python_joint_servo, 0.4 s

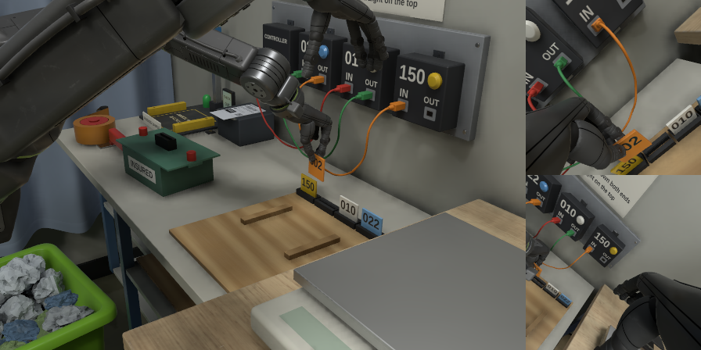R joints 139 42 -118 102 94 -68 58, 543 -170 345, 0 0 -100, 100 0 0, 81, tips 13 -10 103, 18 89 104, 3 90 105, -11 90 102, -24 88 86. L joints 100 14 -114 74 65 -55 76, 666 37 118, 6 0 -100, -100 -3 -6, 0, tips 12 -32 104, 20 -43 106, 5 -44 105, -8 -34 50, -18 -33 45. Torso joints 690. Base. Camera 75 -754 512, 47 79 -40, 86 -52 -1
right.servo_j([2.418, 0.727, -2.062, 1.786, 1.647, -1.193, 1.009])
right.gripper.move(0.081)
right.move_thumb(0.013, -0.010, 0.103)
right.move_index(0.018, 0.089, 0.104)
right.move_middle(0.003, 0.090, 0.105)
right.move_ring(-0.011, 0.090, 0.102)
right.move_little(-0.024, 0.088, 0.086)
left.servo_j([1.744, 0.249, -1.992, 1.285, 1.130, -0.964, 1.323])
left.gripper.move(0.000)
left.move_thumb(0.012, -0.032, 0.104)
left.move_index(0.020, -0.043, 0.106)
left.move_middle(0.005, -0.044, 0.105)
left.move_ring(-0.008, -0.034, 0.050)
left.move_little(-0.018, -0.033, 0.045)
torso.move(0.690)
base.move(0.000, 0.000, 0.000)

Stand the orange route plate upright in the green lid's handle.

right.servo_j([2.417, 0.726, -2.062, 1.785, 1.647, -1.193, 1.008])
left.servo_j([1.906, 0.586, -2.015, 1.699, 1.108, -1.043, 1.379])
left.move_thumb(0.014, -0.046, 0.098)
left.move_index(0.019, -0.038, 0.103)
left.move_middle(0.004, -0.039, 0.102)
left.move_ring(-0.008, -0.035, 0.048)
left.move_little(-0.018, -0.034, 0.044)
